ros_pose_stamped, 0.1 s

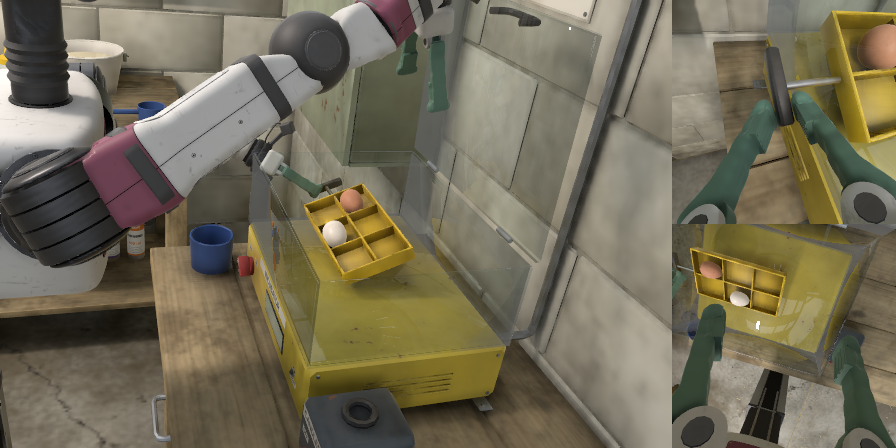R 545 17 499, 22 16 -96, 1 -99 -16, 100. L 523 387 159, 83 -34 -44, -16 -90 40, 16. Camera 131 -803 737, 32 83 -46, 95 -30 12
right_pose: {position: {x: 0.5446, y: 0.0165, z: 0.4992}, orientation: {x: -0.991, y: 0.002, z: -0.111, w: 0.081}}
right_gripper: {position: 0.1000}
left_pose: {position: {x: 0.5229, y: 0.3866, z: 0.1587}, orientation: {x: 0.848, y: 0.030, z: 0.482, w: 0.220}}
left_gripper: {position: 0.0164}

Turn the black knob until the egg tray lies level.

right_pose: {position: {x: 0.5445, y: 0.0165, z: 0.4992}, orientation: {x: -0.991, y: 0.002, z: -0.111, w: 0.081}}
left_pose: {position: {x: 0.5214, y: 0.3866, z: 0.1612}, orientation: {x: 0.865, y: 0.042, z: 0.449, w: 0.221}}
left_gripper: {position: 0.0005}
